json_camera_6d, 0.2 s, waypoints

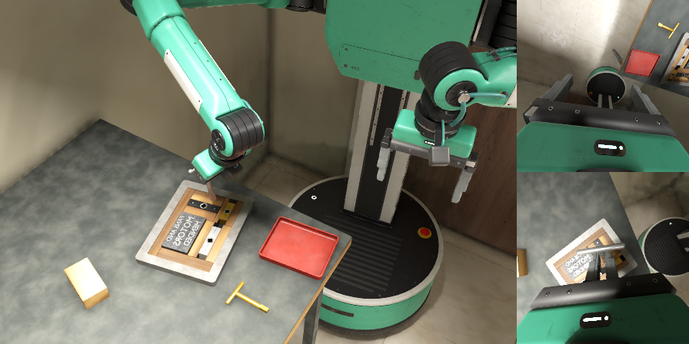R -103 7 1117, -32 37 87, 72 -50 48, 10. L 259 17 866, 1 70 71, -91 -29 29, 110. Camera 929, -1 -70 -71
{"right": {"position": [-0.103, 0.007, 1.117], "rotation": [-0.610, -0.786, 0.104, 0.724, -0.499, 0.476], "gripper": 0.010}, "left": {"position": [0.259, 0.017, 0.866], "rotation": [-0.407, 0.654, -0.638, -0.913, -0.286, 0.290], "gripper": 0.110}}

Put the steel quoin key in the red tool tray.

{"right": {"position": [-0.071, 0.016, 1.104], "rotation": [-0.712, -0.645, 0.277, 0.679, -0.534, 0.503], "gripper": 0.000}, "left": {"position": [0.259, 0.017, 0.866], "rotation": [-0.407, 0.653, -0.638, -0.913, -0.286, 0.290], "gripper": 0.110}}
